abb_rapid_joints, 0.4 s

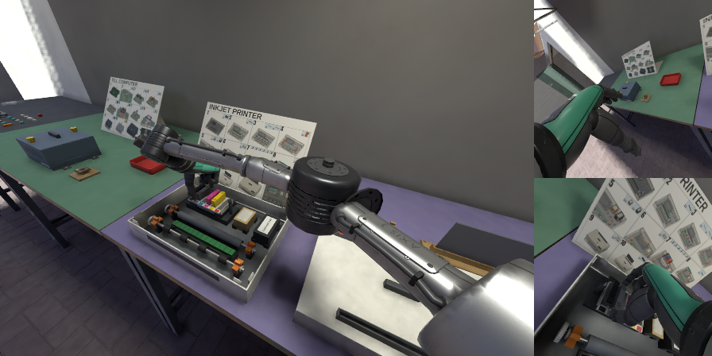R joints 96 0 -85 51 45 -96 96, 665 -17 73, 1 -1 -100, 69 -72 1, 36, tips 16 11 124, 14 80 125, 6 45 63, -10 42 56, -22 42 51. L joints 78 70 -19 104 68 -88 20, 532 395 375, 34 1 -94, -94 -1 -34, 96, tips 15 12 123, 21 -106 124, 4 -106 125, -13 -107 122, -28 -104 102. Torso joints 197. Base. Camera 170 -30 439, 77 -30 -56, -32 -94 6
T_ROB_R: MoveAbsJ [95.7,-0.5,-84.8,51.4,45.5,-95.6,95.8], vmax, fine, tool0;
T_ROB_R: g_MoveTo 36.1;
T_ROB_R: Set_thumb [15.6,11.3,124.4];
T_ROB_R: Set_index [13.8,80.1,125.3];
T_ROB_R: Set_middle [6.2,44.6,63.5];
T_ROB_R: Set_ring [-9.8,42.5,56.2];
T_ROB_R: Set_little [-22.1,41.5,51.0];
T_ROB_L: MoveAbsJ [77.8,69.9,-18.8,104.4,68.2,-88.2,20.1], vmax, fine, tool0;
T_ROB_L: g_MoveTo 96.0;
T_ROB_L: Set_thumb [15.1,12.0,123.1];
T_ROB_L: Set_index [21.1,-105.7,124.2];
T_ROB_L: Set_middle [4.0,-106.2,125.3];
T_ROB_L: Set_ring [-12.5,-106.9,121.6];
T_ROB_L: Set_little [-28.1,-104.4,102.2];
Set_torso [196.6];
Set_base [0.0,0.0,0.0];

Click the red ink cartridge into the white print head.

T_ROB_R: MoveAbsJ [95.7,-0.5,-84.8,51.3,45.5,-95.5,95.8], vmax, fine, tool0;
T_ROB_R: g_MoveTo 37.4;
T_ROB_R: Set_thumb [14.6,11.1,124.4];
T_ROB_R: Set_index [14.8,82.7,125.3];
T_ROB_R: Set_middle [6.2,44.0,73.3];
T_ROB_R: Set_ring [-9.8,38.9,63.3];
T_ROB_R: Set_little [-21.3,39.3,58.4];
T_ROB_L: MoveAbsJ [77.7,69.9,-18.8,104.4,68.2,-88.1,20.1], vmax, fine, tool0;
Set_base [0.0,-0.2,0.0];
